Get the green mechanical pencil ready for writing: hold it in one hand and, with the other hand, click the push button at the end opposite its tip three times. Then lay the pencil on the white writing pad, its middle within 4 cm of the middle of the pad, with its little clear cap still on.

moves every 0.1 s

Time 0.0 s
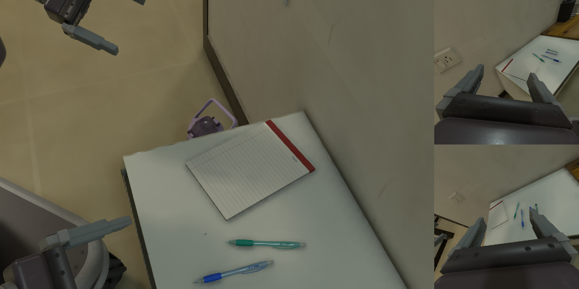C553 R480624296574542552538538415094e414536274 L466627405590531470460539417094e413542436

L500499499500500500461
L504502494505501499500
R500499499 L510507485512503498500
L519512474519504497500
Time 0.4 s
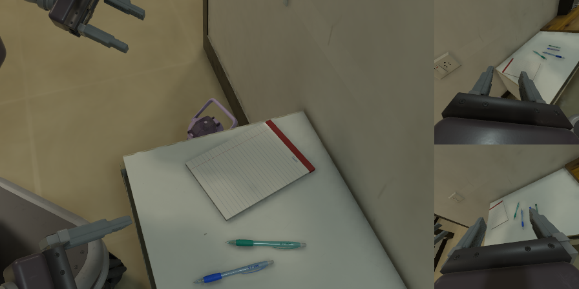C553 R480624296574542552537538415094e414536274 L469629401590532471458549423055e416543435

L527515465525506496500
L532518460529507496500
L532520459530508497500
L531520460530508497500
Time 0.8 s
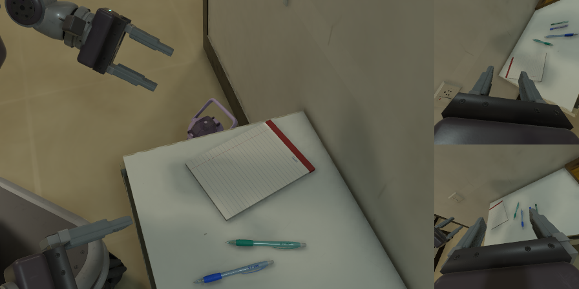C553 R481624296574542552537538415094e414536274 L482637385589538476455576453055e441551423

L532520460530509497500
L532520461530509497500
L532520461530510498500
L531520460531510498500
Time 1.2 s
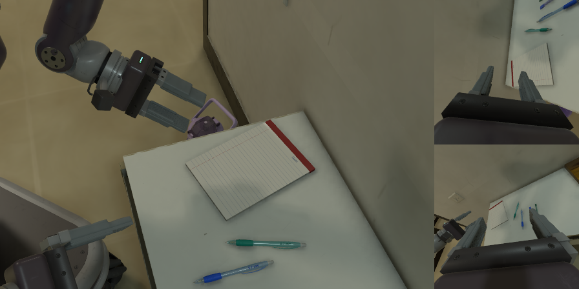C553 R481624296574542552537538415094e414536274 L496646369588543480455589496055e466556389

L531520460532511498500
L530520460532512498500
L529521461533514499500
L526522461534515500500
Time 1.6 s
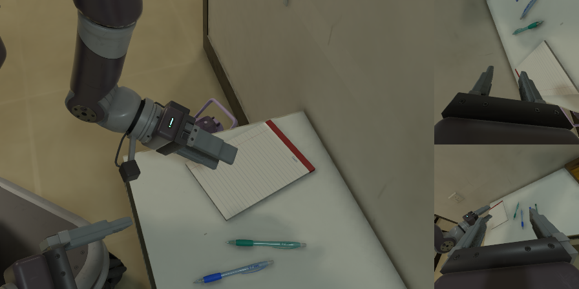C553 R481624296574542552537538415094e414536274 L507654354587548486461583539055e469559359

L523523462534515501500
L519523466534516502500
L515522470534517502500
L512521474533518502500
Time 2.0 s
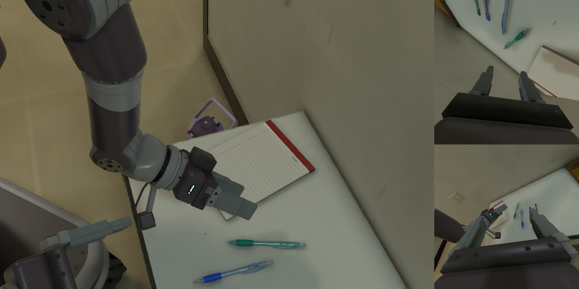C553 R481624296574542552537538415094e414536274 L517665338583555492477547585055e468564343

L509521478532519503500
L507519484530518504500
L505516489526516503500
L503513494519512502500
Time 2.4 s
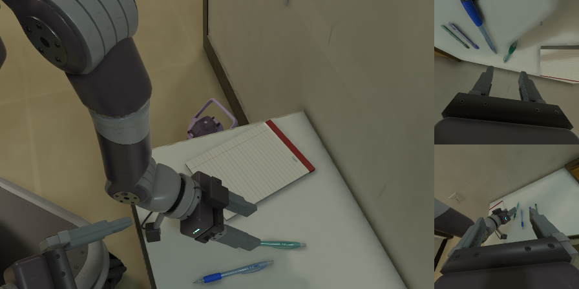C553 R481624296574542552537538415094e414536274 L520673332580561497499507600055e469569337

L503512496512507502500
L502508498505504501500
hold
L500500500500500500500
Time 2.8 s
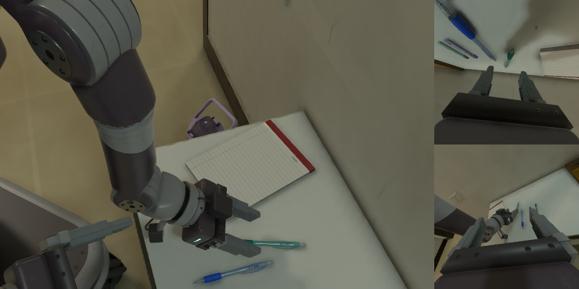C553 R481624296574542552537538415094e414536274 L520676331579562497504500600055e469572336

hold
hold
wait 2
L499498501
hold
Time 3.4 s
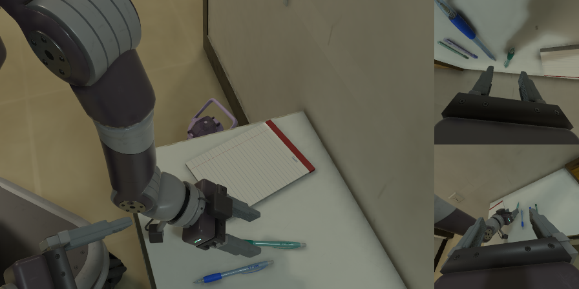C553 R481624296574542552537538415094e414536274 L520676331579562497503500600055e469572336

hold
L501499500500500500468
L506503500
L511508500500499500500
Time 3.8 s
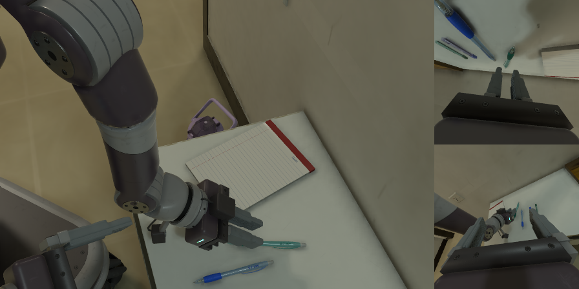C553 R480624296574542552537538415094e414536274 L522677331579562498503500600023e469572336

L510512500
L505514500
L502511500
L500508501
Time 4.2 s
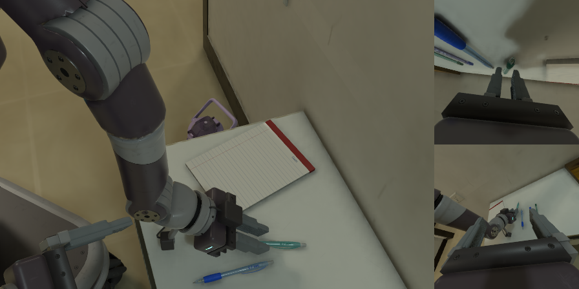C553 R481624296574542552537538415094e414536274 L525683331579562498502500600023e470578337

L499504500
L499502500
hold
hold
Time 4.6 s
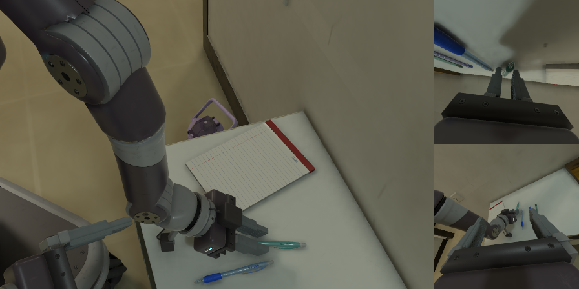C553 R481624296574542552537538415094e414536274 L525684331578562498502500600023e470580337

L500499500500500500477
hold
hold
hold
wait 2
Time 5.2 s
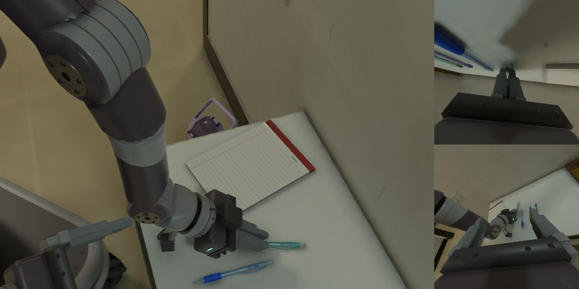C553 R481624296574542552537538415094e414536274 L525684331578562498502500600007e470580337

R508506507498497499460 L498487501
R518513514496494499460 L496475503500502500500
R529520520493491498460 L490465506500508499500
R535524525491489497460 L482461510500513498500
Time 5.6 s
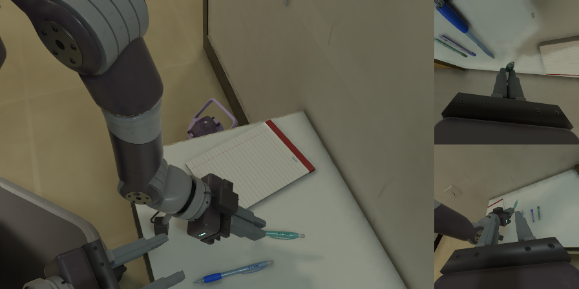C553 R490630302570544556547531417022e419541276 L522673332578562492510500600007e471571339

R538526528491488497463 L473464515499516498500
R538527529491488496500 L466471520499517498500
R536527529491487496500 L462480523499517497500
R535528531490486496500 L459485524499517498500
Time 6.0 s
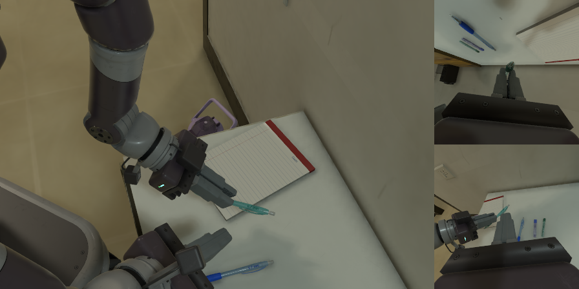C553 R506642314560549563563518425000e432555281 L507662341576559474533499594007e471560351

R532529532490486495500 L462491521498514498500
R528529533490486494500 L467494518498512498500
R521528534490485494500 L474496514499509499500
R513525534490484494500 L481496510499507499500
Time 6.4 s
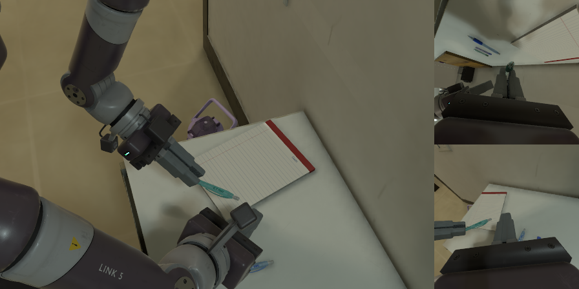C553 R518654328550554568579503439000e440572288 L495660349572558462547500588007e472561368

R505520529492486494500 L490497505
R499516524493489495500
R495512520496494497500
R493508517
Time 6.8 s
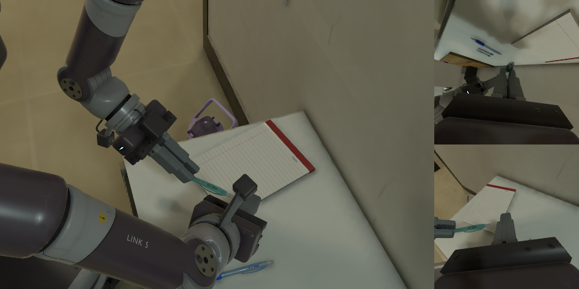C553 R518661338543558569587494451000e442581294 L494660350571557460549500587007e472561373

R495504509
hold
R499499500
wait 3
R499498499
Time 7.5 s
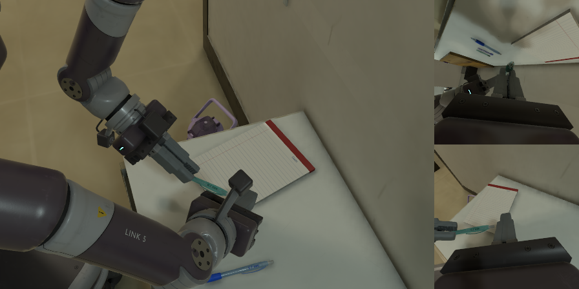C553 R517662340544557569587494450000e442581295 L494660350571557460549500587007e472561373

R499497499
hold
hold
hold
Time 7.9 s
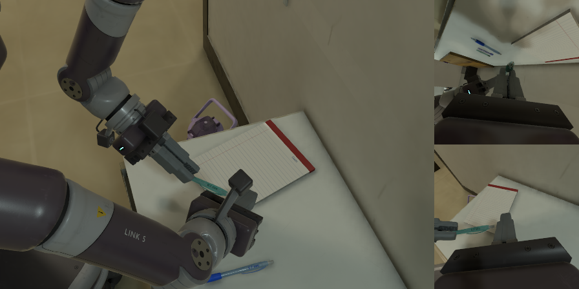C553 R517661340544557569587494450000e442581295 L494660350571557460549500587007e472561373

R493500502
R488501503
R487501504
R490500504
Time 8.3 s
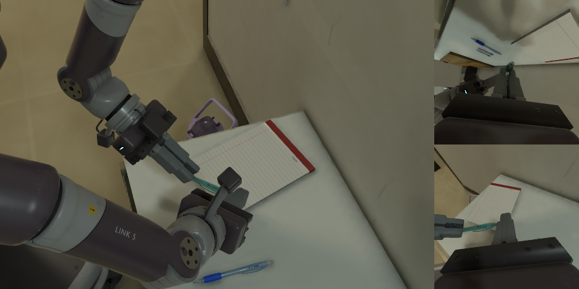C553 R513662341544557569587494450000e440579296 L494660350571557460549500587007e472561373

R492500503
R495500502500499500500
R500499500
R504498498 L501499499
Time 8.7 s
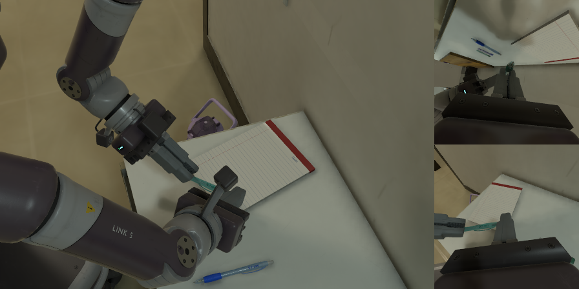C553 R512662341544557569587494451000e440579296 L494660350571557460549500587007e472561373

R505498497
hold
R498499500
R493500503
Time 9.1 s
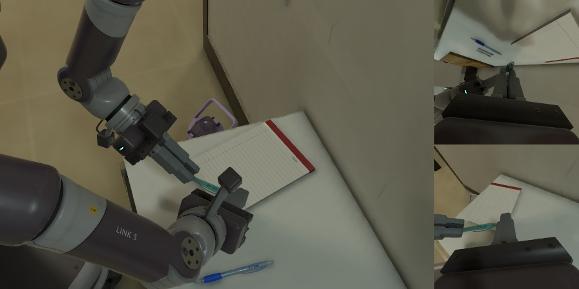C553 R513662341543557570587494451000e441580296 L494660350571557460549500587007e472562373

R493499503
R495499502
R500499500
R504499497
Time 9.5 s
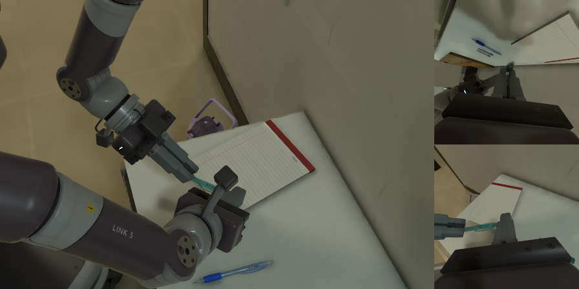C553 R513662341543557569587494451000e440579296 L493660350571557460549500587007e472562373

R505498497
R503498498
R497499501
R493500503
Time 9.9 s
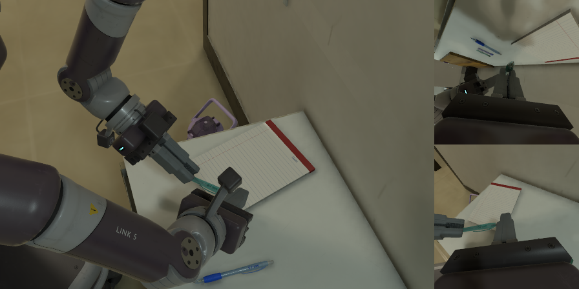C553 R513662341543557569587494451000e441580296 L494660350571557460549500587007e472562373

R493499503
R495499502
R500499500
R504499497
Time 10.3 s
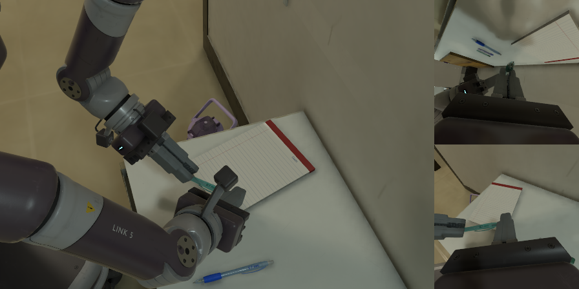C553 R513662341543557569587494451000e440579296 L493660350571557460549500587007e472562373

R506498496
R507498495
hold
hold
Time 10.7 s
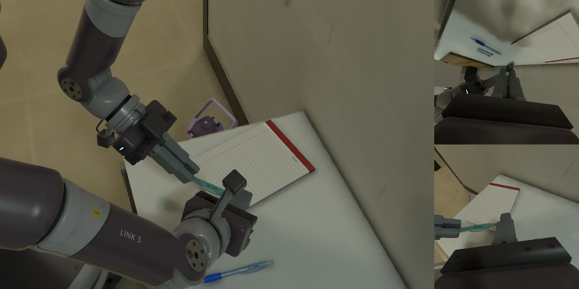C553 R515662340543557570587494451000e441580295 L494660350571557460549500587007e472562372

hold
R503495492 L509501508500499500500
R505490484 L521503516501496501500
R503484476 L533506525501492502500
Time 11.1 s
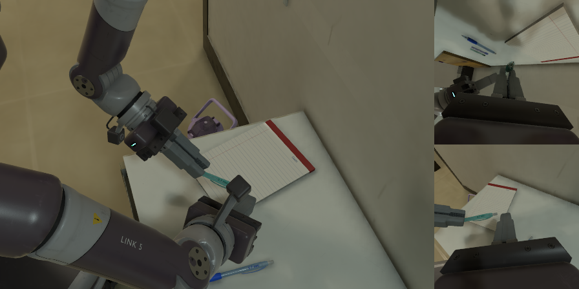C553 R516660335543557569587494451000e442579293 L500661354572558463546500589007e473561376

R499479470 L540510531501489502500
R495479472 L541517533502487502500
R492482477500500500540 L538524531502486503500
R491486483500500500540 L528529524502486503500
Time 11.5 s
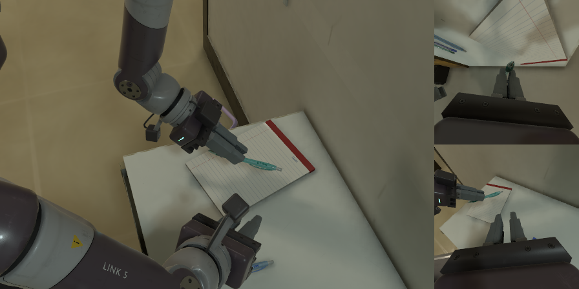C553 R514652325544557569587494450033e441571287 L517670367576561477529501596007e476565381

R493489488500500500538 L517531517501489502500
R496494493 L508527510501493501500
L503521505
L500513501
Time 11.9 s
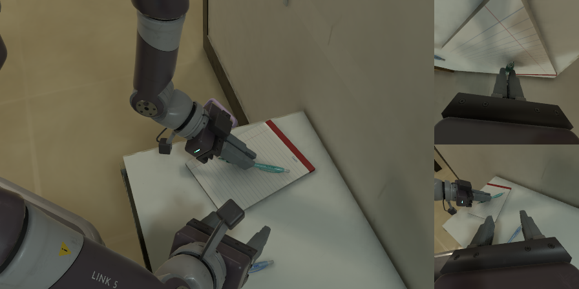C553 R513650322544557569587494450056e440567285 L521681371577562484521500598007e478575380

L499508500
L499504500
L499502500
hold
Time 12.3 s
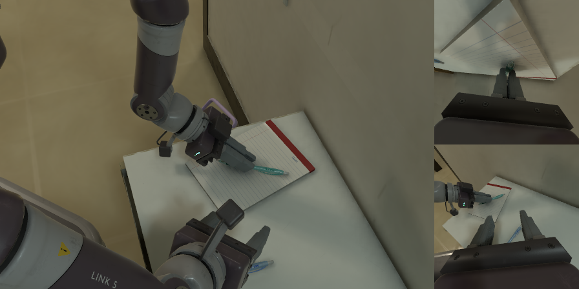C553 R513650322544557569587494450056e440567285 L521682371577562484521500598007e478578380

hold
hold
L500499500
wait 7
L499499500500500500521
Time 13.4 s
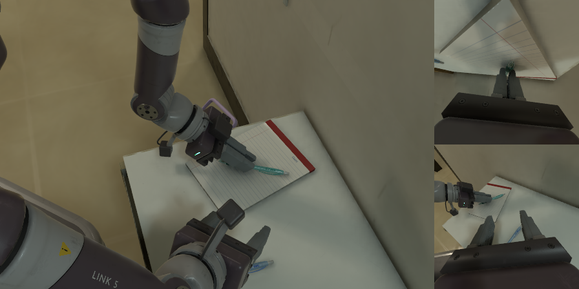C553 R513650322544557569587494450056e440567285 L521682371577562484521500598007e478578380

hold
hold
hold
hold
L499494500
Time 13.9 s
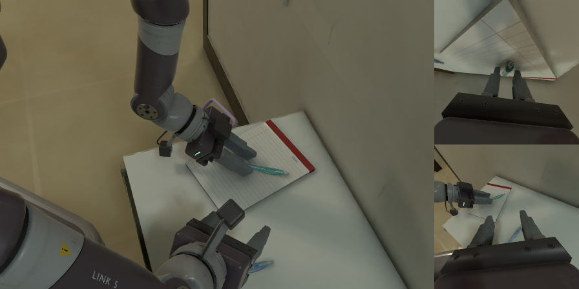C553 R513650322544557569587494450056e440567285 L521682371577562484521500598028e478578381

L499487500500500500528
L495477500
L490467501
L483462503
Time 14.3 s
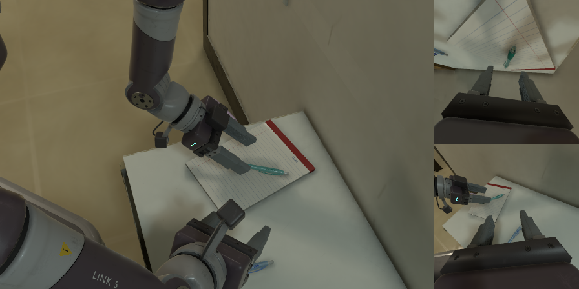C553 R513650322544557569587494450056e440567285 L519673371577562484521500598056e477569381

L478463504
L477470504
L480479503
L487487502
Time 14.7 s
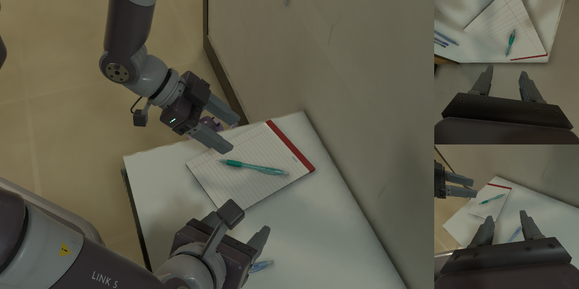C553 R513650322544557569587494450056e440567285 L510661373576562484521500598056e473557384

L494494500
hold
hold
hold
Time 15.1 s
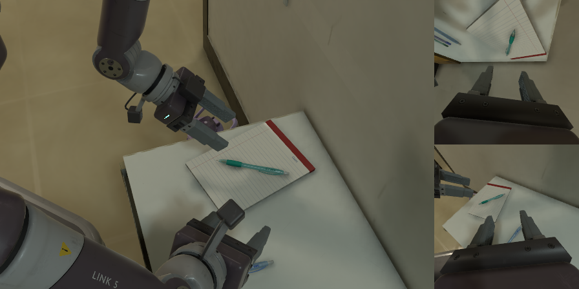C553 R513650322544557569587494450056e440567285 L509660373576562484521500598056e473556384

hold
hold
hold
hold
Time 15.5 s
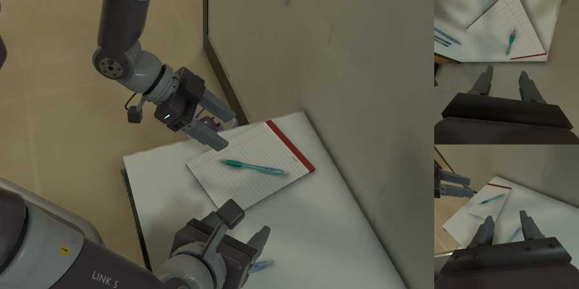C553 R513650322544557569587494450056e440567285 L509660373577562484521500598056e473556384

hold
hold
hold
hold
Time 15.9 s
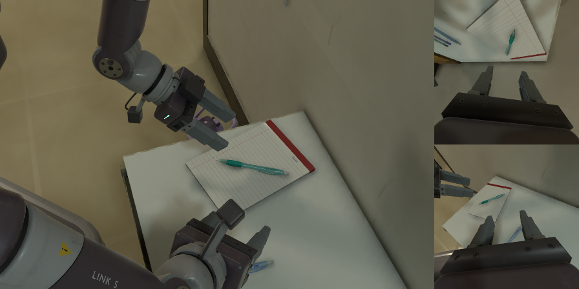C553 R513650322544557569587494450056e440567285 L509660373577562484521500598056e473556384

done
